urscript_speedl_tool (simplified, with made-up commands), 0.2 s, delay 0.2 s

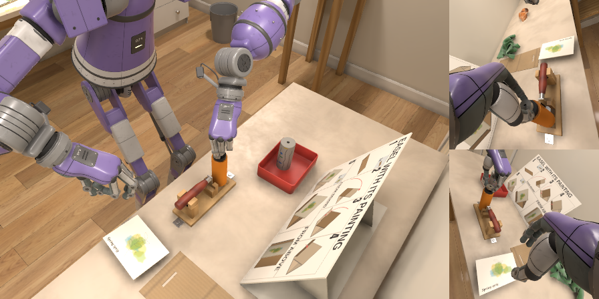R -220 581 418, 0 100 0, 100 0 1, 51, tips 15 14 124, 24 80 125, 7 80 125, -10 40 66. L -1 656 601, 1 100 1, 17 -1 99, 10, tips 16 -28 124, 15 -62 126, 6 -45 62, -10 -43 56. Base. Camera 803, 1 74 68, 100 -2 0

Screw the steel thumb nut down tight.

right: speedl(in_tool([0.000, 0.000, 0.000, 0.00, 0.00, 0.00]), a=5)
right: rq_move(121)
right: set_thumb([0.000, 0.000, 0.000])
right: set_index([0.000, 0.000, 0.000])
right: set_middle([0.000, 0.000, 0.000])
right: set_ring([0.000, 0.000, 0.000])
left: speedl(in_tool([-0.002, -0.003, 0.000, -0.03, 0.02, 1.25]), a=5)
left: rq_move(255)
left: set_thumb([0.000, 0.000, 0.000])
left: set_index([0.000, 0.000, 0.000])
left: set_middle([0.000, 0.000, 0.000])
left: set_ring([0.000, 0.000, 0.000])
set_base([0.000, 0.000, 0.00])
